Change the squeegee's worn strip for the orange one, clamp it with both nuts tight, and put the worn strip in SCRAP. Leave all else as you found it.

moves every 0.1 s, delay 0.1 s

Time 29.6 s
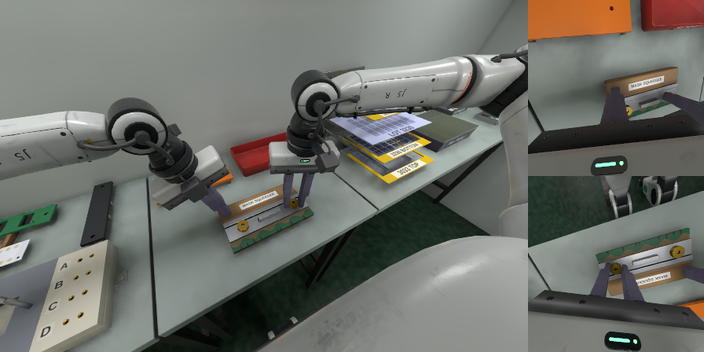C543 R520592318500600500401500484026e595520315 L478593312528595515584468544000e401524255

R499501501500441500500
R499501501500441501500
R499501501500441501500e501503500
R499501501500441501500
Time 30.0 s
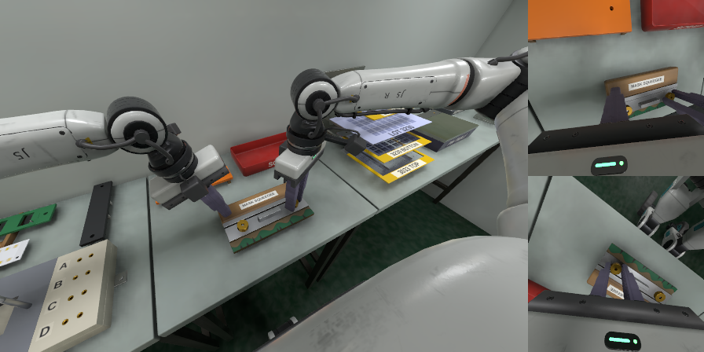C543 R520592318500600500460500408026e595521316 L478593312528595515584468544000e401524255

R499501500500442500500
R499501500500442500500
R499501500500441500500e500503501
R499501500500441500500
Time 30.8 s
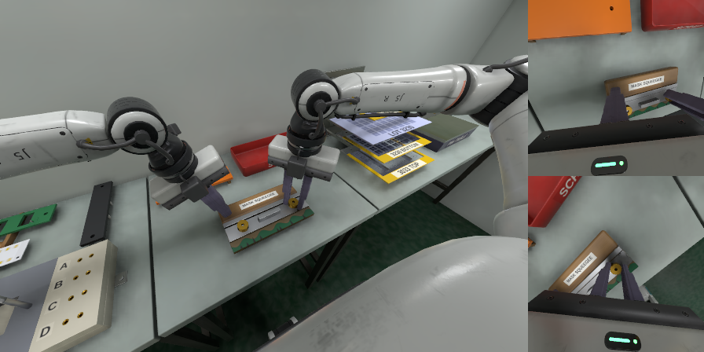C543 R520592318500600500598500479026e595524316 L478593312528595515584468544000e401524255

R500501500500441500500e501502500
R500501500499441500500
R500501500499441500500
R500501500500441500500e501501500
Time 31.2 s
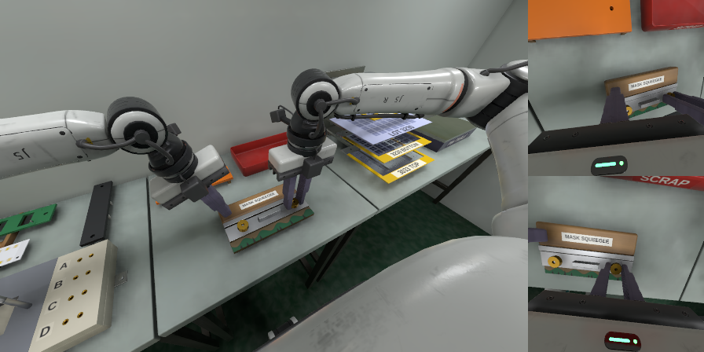C543 R520592318500600500578500562026e595526317 L478593312528595515584468544000e401524255

R500501500500445500511
R500501500500465500500
hold
hold
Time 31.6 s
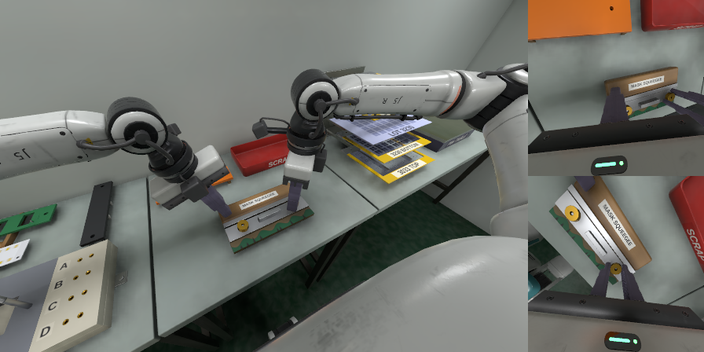C543 R520592318500600500525500597026e595526317 L478593312528595515584468544000e401524255

hold
hold
R500500501500504500500
R500500501500524500500
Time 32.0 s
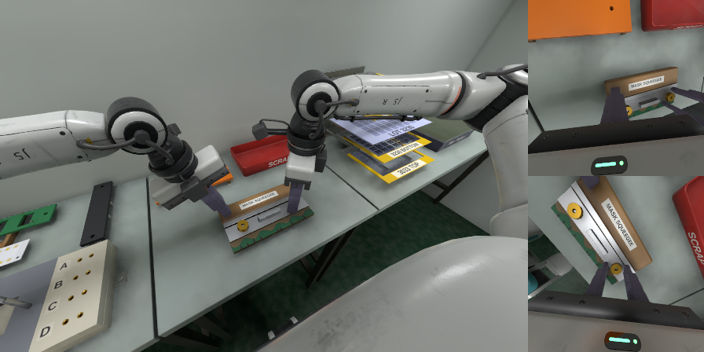C543 R520592318500600500525500597037e595526317 L478593312528595515584468544000e401524255

R499500501500547500500
R499500501500557500500e500497500
R500500500500558500500
R500500500500559500500e501496499
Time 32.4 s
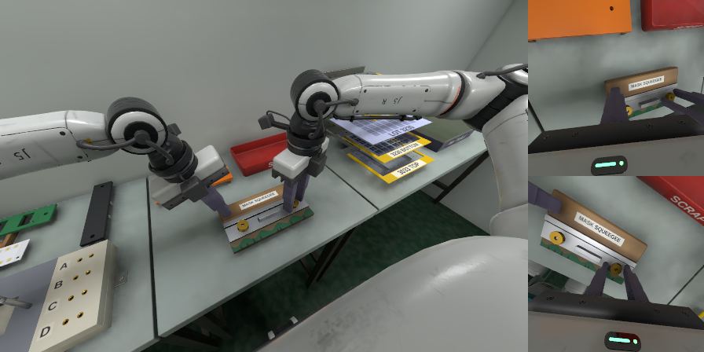C543 R520592318500600500574500567037e595526317 L478593312528595515584468544000e401524255

R500501500499559500500
R500500501499559500500e500496499
R500500501500559500500
R500500500500559500500
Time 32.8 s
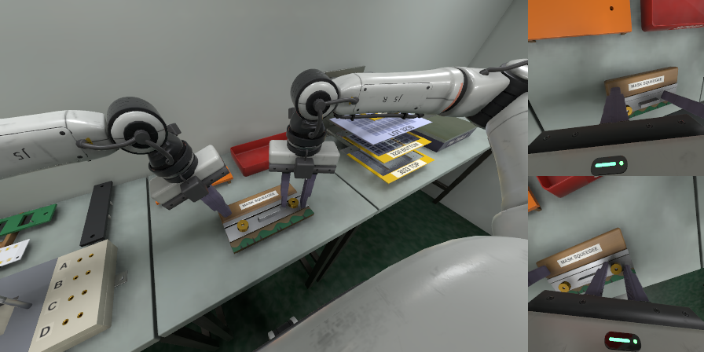C543 R520592318500600500597500474037e595524316 L478593312528595515584468544000e401524255

R500501500500558500500e500496499
R500501500500558500500
R500500500500559500500
R500500501500559500500e500495499
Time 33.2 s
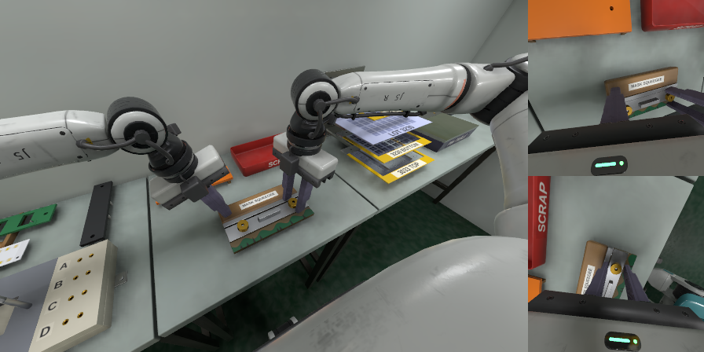C543 R520592318500600500541500409037e595523316 L478593312528595515584468544000e401524255

R500500501500559500500
R499500500500559500500
R500501500500559500500e500497499
R500501501500559500500
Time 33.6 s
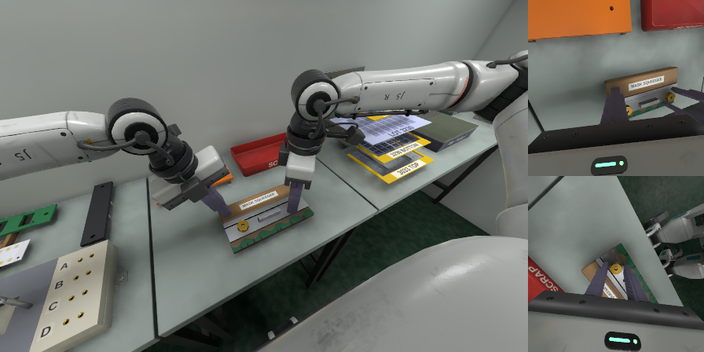C543 R520592318500600500465500406037e595522316 L478593312528595515584468544000e401524255

R500500500500558500500e500494498
R500500500500558500500
R500500501500559500500
R500501501500559500500
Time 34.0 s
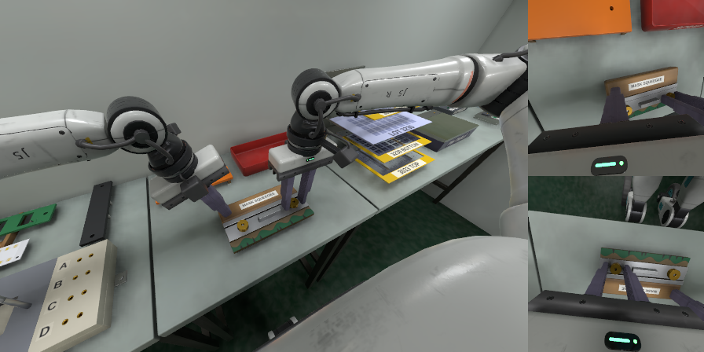C543 R520592318500600500406500467037e595519315 L478593312528595515584468544000e401524255

R500501501500559500500e499494499
R500500500500559500500
R500500500500559500500
R500500500499559500500e499493498
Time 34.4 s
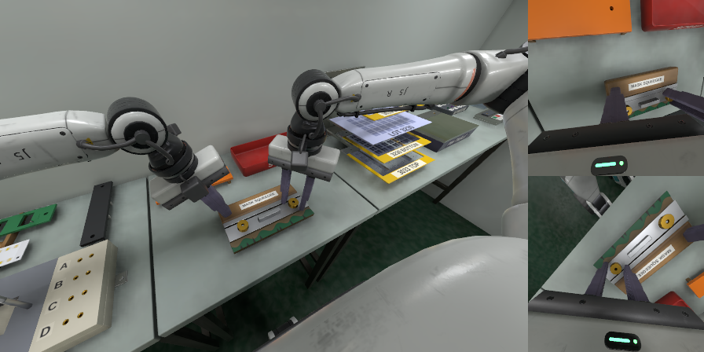C543 R520592318500600500415500553037e595518315 L478593312528595515584468544000e401524255

R499500501499554500483
R500500501500534500500
R500501500500512500500
hold
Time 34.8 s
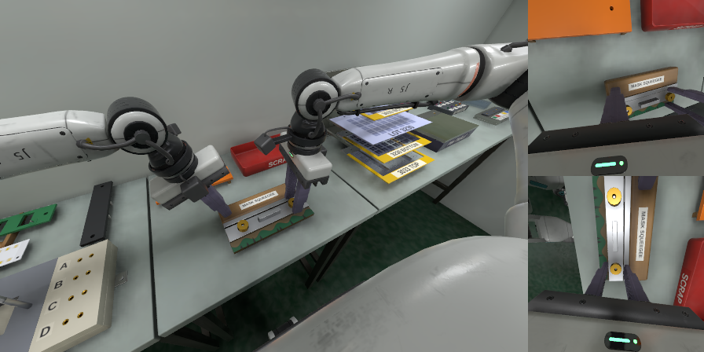C543 R520592318500600500473500596031e595516314 L478593312528595515584468544000e401524255

hold
hold
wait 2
R500500500500476500500
R500500500500451500500
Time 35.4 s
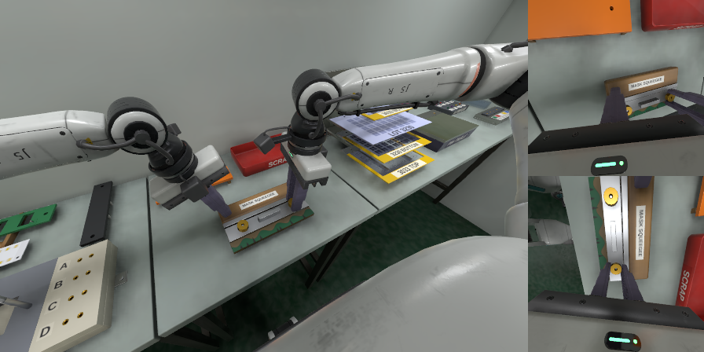C543 R520592318500600500469500595024e595516314 L478593312528595515584468544000e401524255

R500500500500442500500
R500500500500441500500e499503501
R500500500500441500500
R500500500500441500500
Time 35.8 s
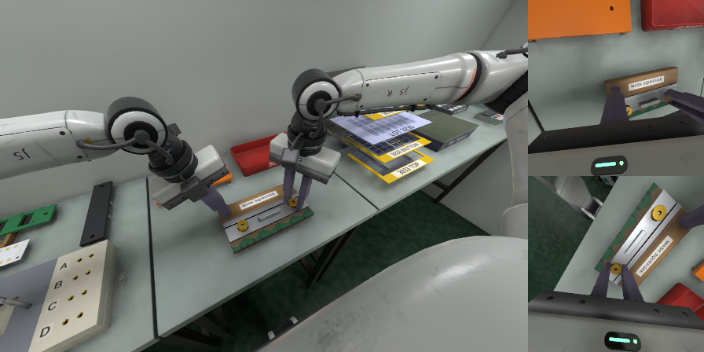C543 R520592318500600500412500548024e595518315 L478593312528595515584468544000e401524255

R500500500500441500500e499503501
R500500500500441500500
R499500500500441500500
R499500500500442500500e500503501
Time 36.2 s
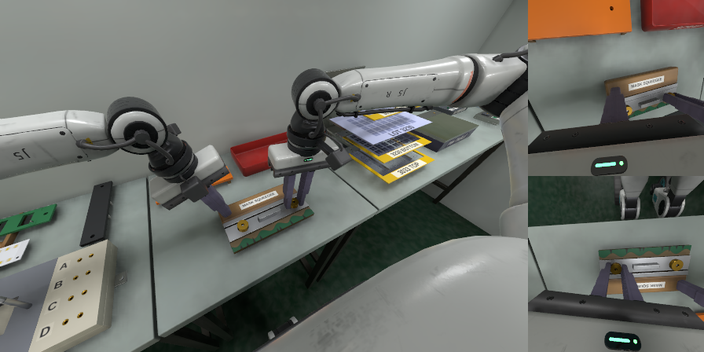C543 R520592318500600500412500452024e595520315 L478593312528595515584468544000e401524255

R499500500500442500500
R500500500500441500500
R500500500500441501500e501503500
R499500500500441501500
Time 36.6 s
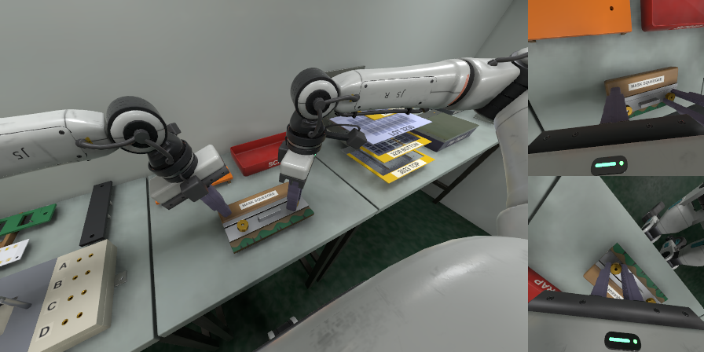C543 R520592318500600500470500405024e595521316 L478593312528595515584468544000e401524255

R499500500500441500500
R499500500500441500500e500503501
R499500500500441500500
R499500500500441500500
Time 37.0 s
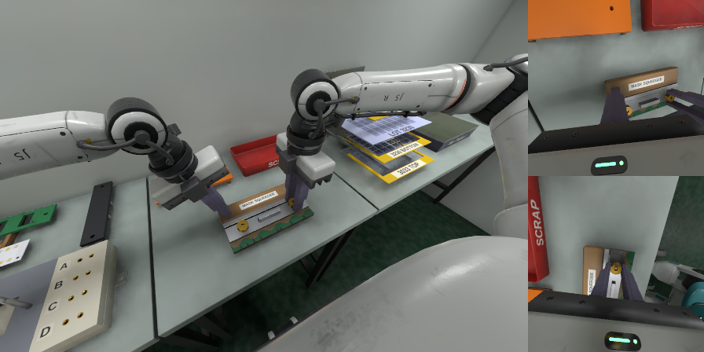C543 R520592318500600500564500423024e595523316 L478593312528595515584468544000e401524255

R500500500500441500500e501503500
R500500500500441500500
R500500500499441500500
R499500500499441500500e500503501
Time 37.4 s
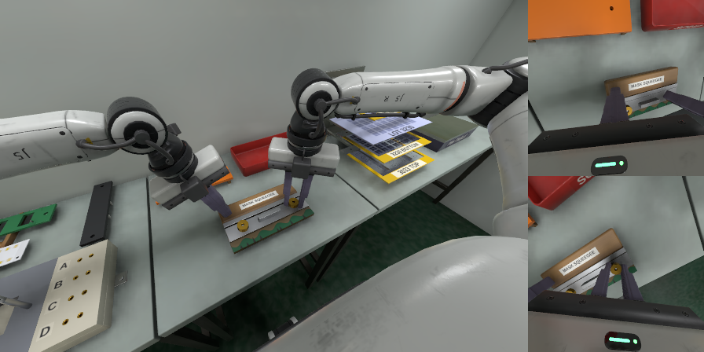C543 R520592318500600500600500501024e595525316 L478593312528595515584468544000e401524255

R500500500500441500500
R500500500500441500500e500501500
R500500500500441500500
R500500500500445500513
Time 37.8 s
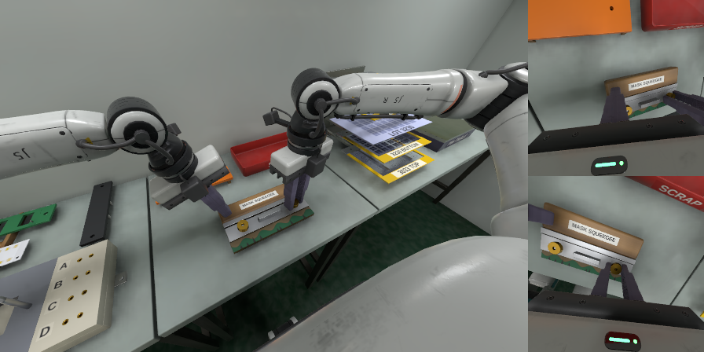C543 R520592318500600500562500578024e595526317 L478593312528595515584468544000e401524255

R500500500500466500500
R500500500500488500500
hold
R500501501
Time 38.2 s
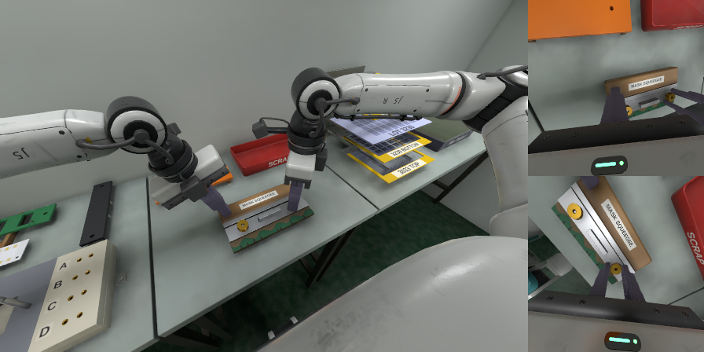C543 R520591318500600500525500597037e595527317 L478593312528595515584468544000e401524255

hold
R500501501500504500500
R500500500500524500500e501495499
R500500500500545500500
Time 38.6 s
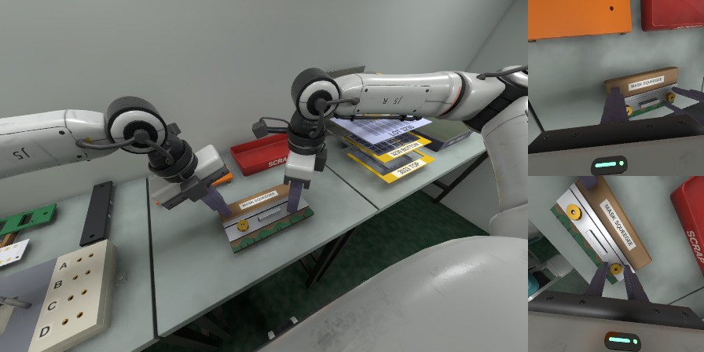C543 R520592318500600500539500592037e596526317 L478593312528595515584468544000e401524255

R499500501500555500500
R500501501499557500500
R500500500499557500500e500495499
R500500500500557500500
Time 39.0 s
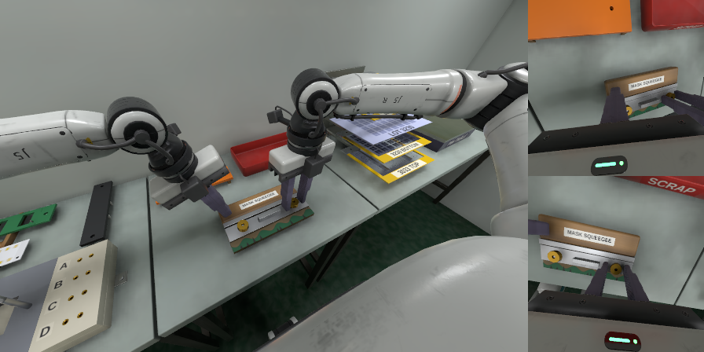C543 R520592318500600500591500542037e595526317 L478593312528595515584468544000e401524255

R499500500500557500500
R500501500500556500500
R500500501500556500500e500495499
R500500501500557500500
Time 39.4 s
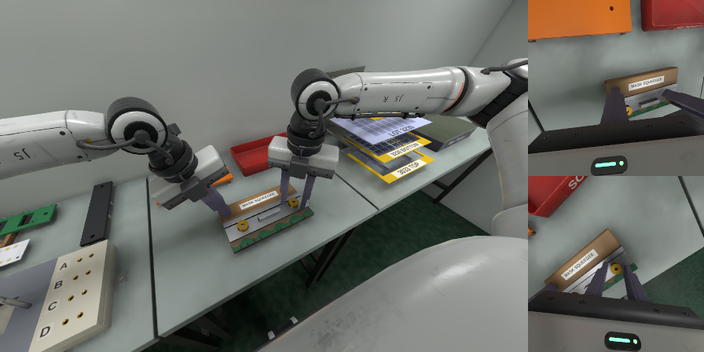C543 R520592318500600500586500450037e595524316 L478593312528595515584468544000e401524255

R499500501500557500500
R500501500500557500500e500496499
R500501500500557500500
R500500500500557500500
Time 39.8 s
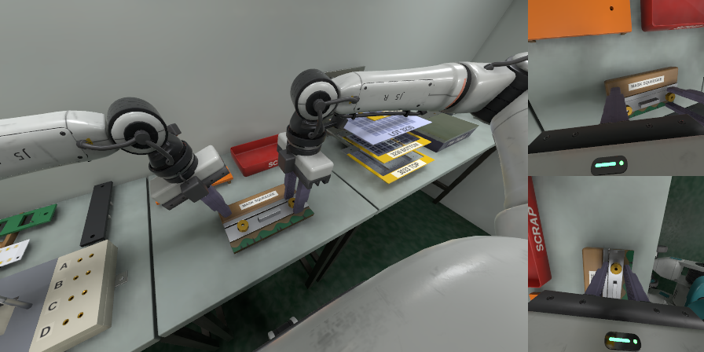C543 R520592318500600500529500404037e595522316 L478593312528595515584468544000e401524255

R500500501500557500500e501497499
R500500501500557500500
R500500500500556500500e500496499
R500500500500556500500
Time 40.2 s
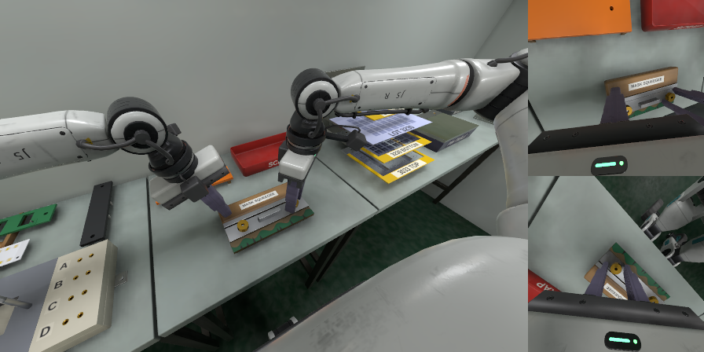C543 R520592318500600500446500416037e595521316 L478593312528595515584468544000e401524255

R500500500500557500500e500493498
R500501500500557500500
R499500501500557500500
R500500501500553500483
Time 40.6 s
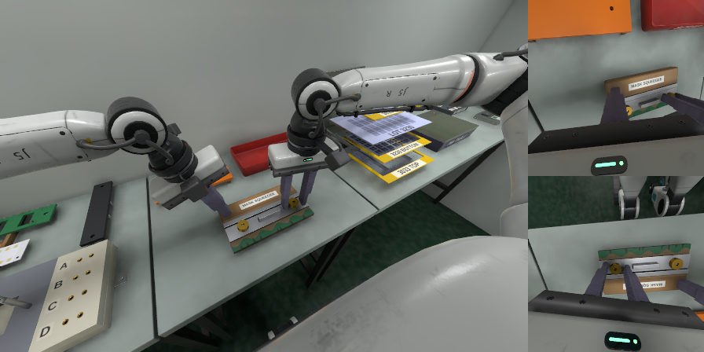C543 R520592318500600500401500485037e595519315 L478593312528595515584468544000e401524255

R500500501500533500500
R500501500500512500500
hold
hold
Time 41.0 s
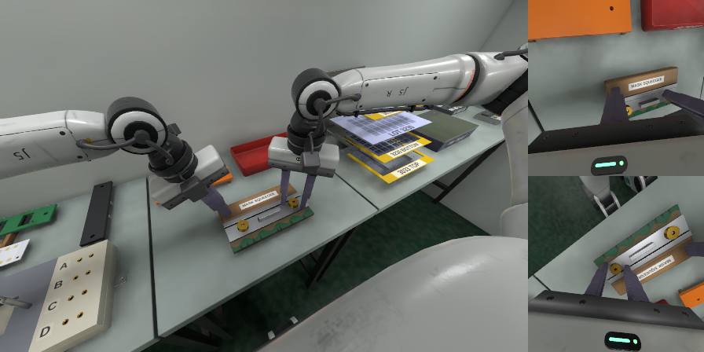C543 R520592318500600500403500526025e595519315 L478593312528595515584468544000e401524255

R500500501
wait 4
R500500502
hold
hold
R500500502500477500500e500499500
R500500502500453500500
